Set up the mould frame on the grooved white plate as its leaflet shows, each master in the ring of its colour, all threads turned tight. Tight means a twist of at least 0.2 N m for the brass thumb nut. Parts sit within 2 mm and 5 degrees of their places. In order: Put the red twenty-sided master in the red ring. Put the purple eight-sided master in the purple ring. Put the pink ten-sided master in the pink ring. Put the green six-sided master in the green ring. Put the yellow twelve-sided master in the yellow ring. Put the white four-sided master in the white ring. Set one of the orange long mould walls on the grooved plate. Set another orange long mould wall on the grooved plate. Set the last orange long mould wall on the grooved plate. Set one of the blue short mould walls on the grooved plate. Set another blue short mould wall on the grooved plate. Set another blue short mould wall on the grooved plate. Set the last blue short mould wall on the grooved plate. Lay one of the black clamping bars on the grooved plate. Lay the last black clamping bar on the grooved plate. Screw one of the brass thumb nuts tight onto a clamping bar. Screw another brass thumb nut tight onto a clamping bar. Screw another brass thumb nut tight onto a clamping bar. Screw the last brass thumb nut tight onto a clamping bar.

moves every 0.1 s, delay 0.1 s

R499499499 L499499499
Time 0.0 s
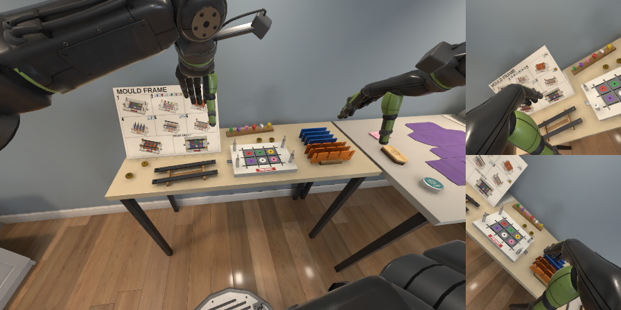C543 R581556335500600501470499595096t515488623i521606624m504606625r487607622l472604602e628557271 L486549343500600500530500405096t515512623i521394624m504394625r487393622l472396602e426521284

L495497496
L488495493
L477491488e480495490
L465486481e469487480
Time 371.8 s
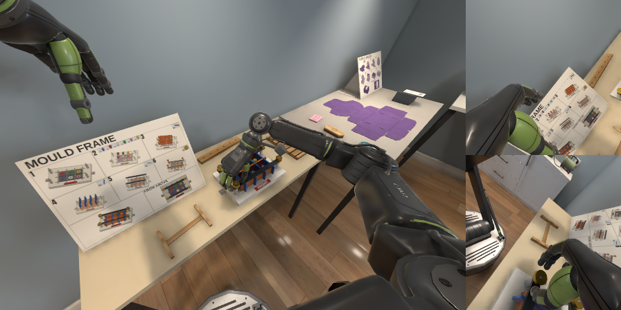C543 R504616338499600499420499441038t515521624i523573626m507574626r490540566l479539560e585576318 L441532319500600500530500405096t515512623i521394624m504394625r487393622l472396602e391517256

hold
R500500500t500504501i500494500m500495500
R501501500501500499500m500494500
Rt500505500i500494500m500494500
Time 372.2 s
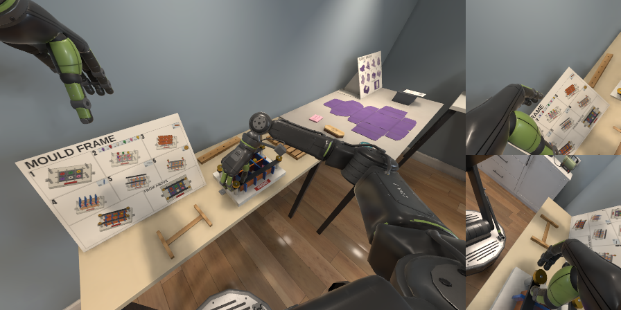C543 R505616338500600499419499441033t515522625i523570626m507571626r490540566l479539560e586576318 L441532319500600500530500405096t515512623i521394624m504394625r487393622l472396602e391517256

R500500499t500506500i500494500m500494500
Rt500506500i500494500m500494500
Rt500506500i500494500m500494500
Rt500507499i500499499m500499499
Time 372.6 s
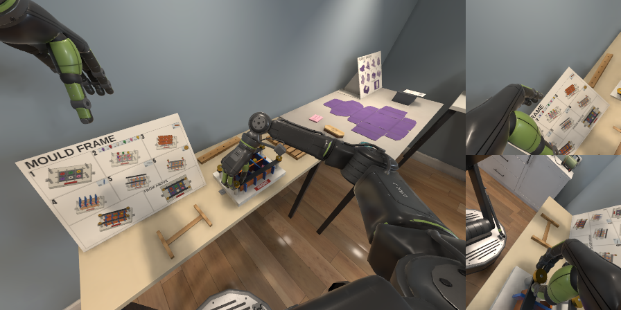C543 R505616338501600500419500441022t515527625i524564626m507564626r490540566l479539560e585576318 L441532319500600500530500405096t515512623i521394624m504394625r487393622l472396602e391517256

Rt500508498i500495498m499496498
Rt501519494i499489497m499491496r500501498l500501498
Rt503529489i497483495m499485494r500500497l501500497
Rt503531487i497482494m499484493r500500497l501500497
R500500499500501500500t503531487i497482493m499484493r500500497l501500497
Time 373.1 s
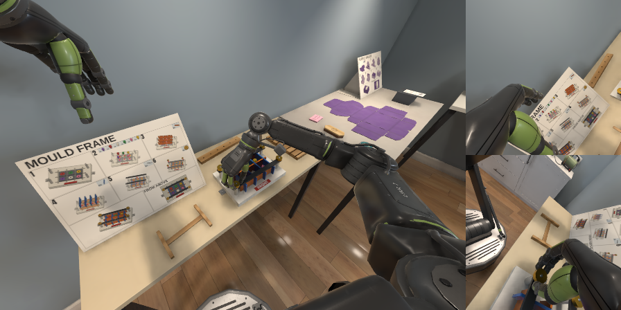C543 R505616338501600500419500441018t515529625i524563626m506563625r490540564l479539558e585576318 L441532320500600500530500405096t515512623i521394624m504394625r487393622l472396602e391518256

R500500499501507501500r500500497
R500500499501515501500r500500497l500500498
R500500499500518500500t504532487r500500497l500500498
R500500500500519500500
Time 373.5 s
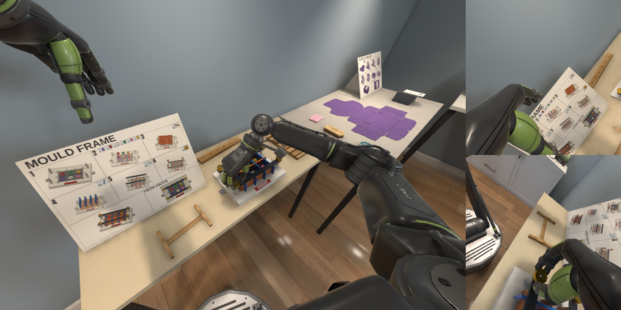C543 R505616338500600501413500450017t513530624i525561626m505562625r490540561l479539555e588576316 L441532319500600500530500405096t515512623i521394624m504394625r487393622l472396602e391517256

R500500500500519500500t507532487r500501497l500501498
R500500501501519500500
R500500502501519500500
R500500502501519500500t507532487i496487495r500501499l500501499e511493495
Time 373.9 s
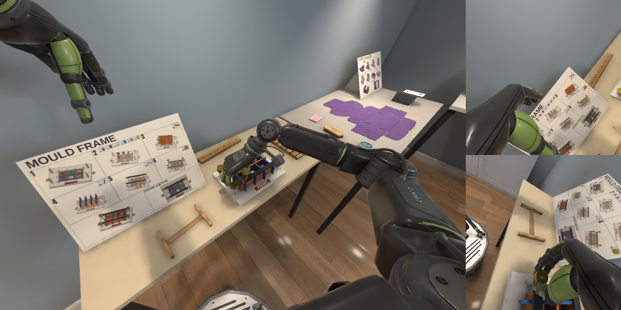C543 R505616338500600500403500475016t513530624i525559625m506563625r490541558l479540552e593576314 L441532320500600500530500405096t515512623i521394624m504394625r487393622l472396602e391518256

R500500502501519500500
R501499502500518500500
R501499503500512500500t508532487r500501499l500501499
hold
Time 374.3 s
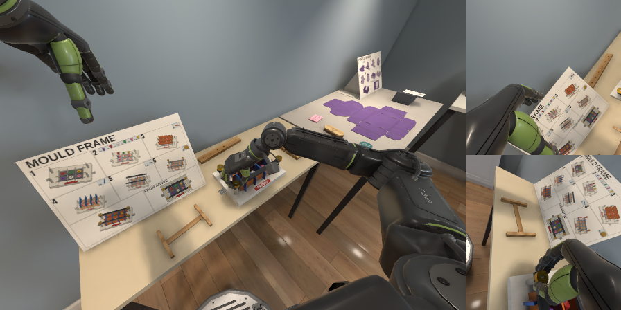C543 R504616338500600500400500502016t513530624i523559625m506563625r490541557l478541551e598574312 L441532320500600500530500405096t515512623i521394624m504394625r487393622l472396602e391518256

hold
R501499503t506525491i498490496m500487494r500501500
Rt502509498i499497499m500495499r499500500
Rt500499500i500501500m500501500r500499500
R501498503501498499500t500497500i500503500m499503500r500499500
R501499502500482499500t500495500i500504500m499505500
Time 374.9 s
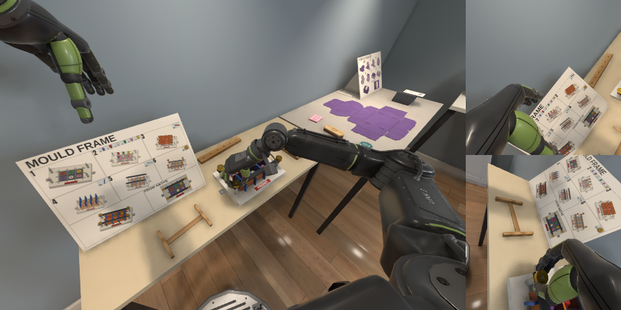C543 R504616338500600500400500505020t514528625i524561625m506565626r490542556l478542551e598574311 L441532320500600500530500405096t515512623i521394624m504394625r487393622l472396602e391518256

R501499501500464500500t500490499i500512499m500511499r500499502l500500503
R500498500500456501500t501493500i500513500m501508500r500499506l500499504
R499498499500457501500t501495500i500510500m501503500r500499505l501498506
R499498499500473500500t501500500i500502500l501499503
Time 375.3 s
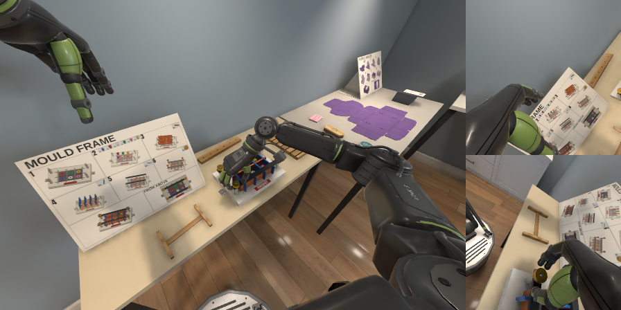C543 R505616338500600500411500454039t514520624i524574625m506575625r490540560l478541554e591576315 L441532320500600500530500405096t515512623i521394624m504394625r487393622l472396602e391517256

Rr500501504
R501499498i500498500r500500504l500500502
R501499499500500500500r500500503
Rr500500502
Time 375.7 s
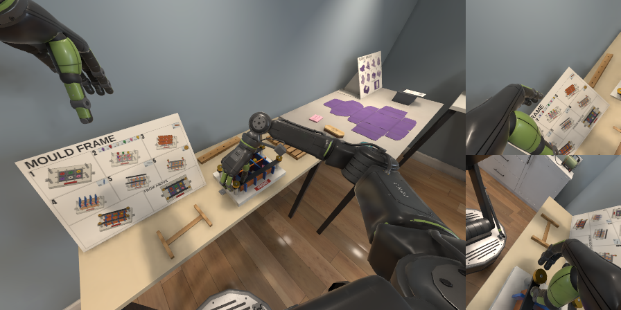C543 R505616338500600500420500440038t515520624i524574625m506573626r490540565l478540557e586576318 L441532319500600500530500405096t515512623i521394624m504394625r487393622l472396602e391517256

Rl500499501
hold
hold
Rt500504500i500496500m500494499l501500501
R500500498
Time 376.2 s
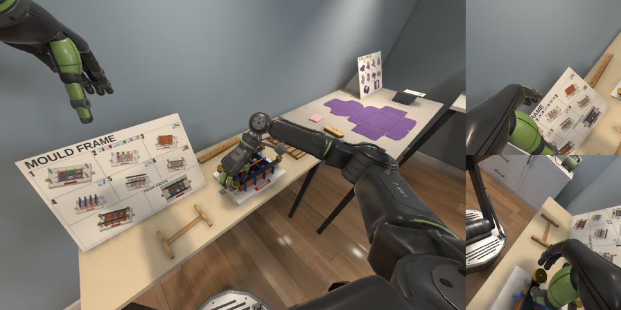C543 R505616338500600500420500440038t515520624i524573625m506573626r490541566l478539559e585576318 L441532319500600500530500405096t515512623i521394624m504394625r487393622l472396602e391517256

Rt500504500i500496500m500495500
Rt500503500i500496500m500496500
Rt500503500i500496500m500496500
Rt500504500i500496500m500495500
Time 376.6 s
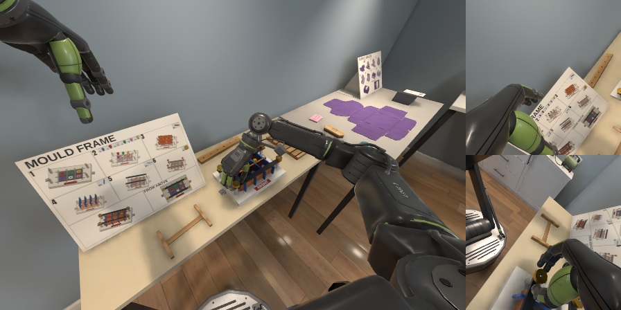C543 R505616338500600500420500440028t515524624i524568625m506567625r490541566l479539560e585576318 L441532319500600500530500405096t515512623i521394624m504394625r487393622l472396602e391517256

Rt500504500i500496500m500500501
Rt500504500i500495500m500501500
Rt500504500i500495500
Rt501505499i500498499m500496499
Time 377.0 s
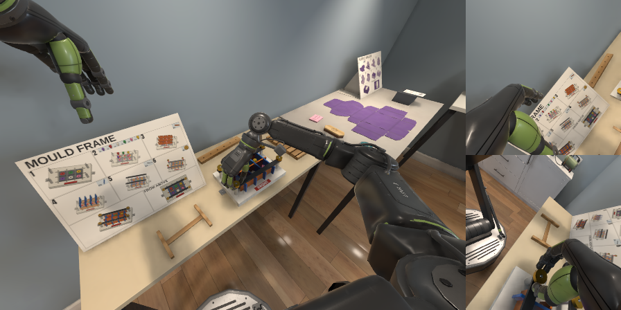C543 R505616338500600500420500440022t515527624i524564626m506565626r490541566l479539560e586576318 L441532319500600500530500405096t515512623i521394624m504394625r487393622l472396602e391517256

Rt502516495i499493497m499490497r500500498l500500498
R500500500501501500500t503526490i498488495m499486494r500500497
R500499499501508500500t503525491l500500497
R500499499500515500500t503526490i497486495m500486494r500500497
